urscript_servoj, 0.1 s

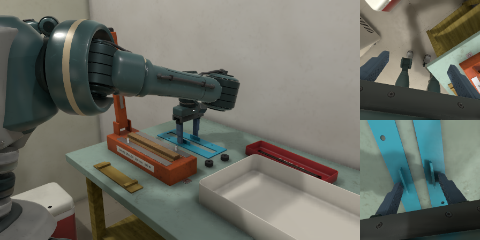R joints 63 54 -72 80 -104 84 -27, 507 -366 18, 0 0 -100, -78 63 0, 68. L joints 87 26 -77 93 88 -102 66, 473 87 192, 0 0 -100, 0 -100 0, 110. Torso joints 393. Base. Camera -517 -463 462, 93 11 -34, 12 -99 0
servoj([1.1021, 0.9465, -1.2504, 1.3925, -1.8203, 1.4611, -0.4719]) # right
rq_move(98) # right
servoj([1.5170, 0.4544, -1.3370, 1.6233, 1.5325, -1.7833, 1.1587]) # left
rq_move(0) # left
set_torso([0.393])
set_base([0.000, 0.000, 0.0000])

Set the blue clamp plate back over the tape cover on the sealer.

servoj([1.0992, 0.9520, -1.2495, 1.4025, -1.8245, 1.4532, -0.4668]) # right
rq_move(149) # right
set_base([0.000, 0.000, 0.0001])
